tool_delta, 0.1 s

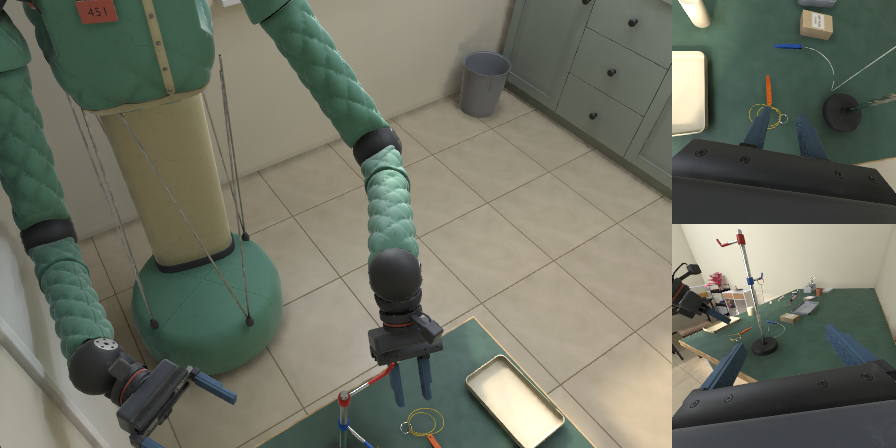R -197 810 324, 89 7 -45, -44 -13 -89, 110. L 128 858 399, 16 77 -62, -96 -2 -27, 37. Camera 950, 0 74 68, 100 0 0

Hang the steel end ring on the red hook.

R500500500500500500500 L493506528502495500500
